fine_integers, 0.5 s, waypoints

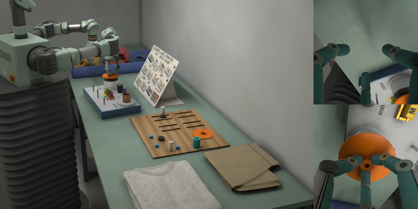R 568 38 144, 0 0 -100, -84 55 0, 18, tips 0 -15 146, 16 9 146, -15 9 146. L 597 272 156, 0 -1 -100, 96 -26 0, 61, tips 0 39 146, 33 -19 146, -33 -19 146. Base. Camera -661 -1771 866, 61 69 -40, 75 -66 0
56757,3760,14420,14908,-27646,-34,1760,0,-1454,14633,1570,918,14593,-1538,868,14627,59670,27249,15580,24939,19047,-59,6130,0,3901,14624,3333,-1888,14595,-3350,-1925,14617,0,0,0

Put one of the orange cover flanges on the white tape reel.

56733,3742,12350,14904,-27647,-29,272,0,-111,13955,-44,-33,13695,118,-194,13698,59676,27237,15584,24939,19048,-61,6192,0,3928,14629,3371,-1897,14601,-3388,-1934,14624,6,17,2
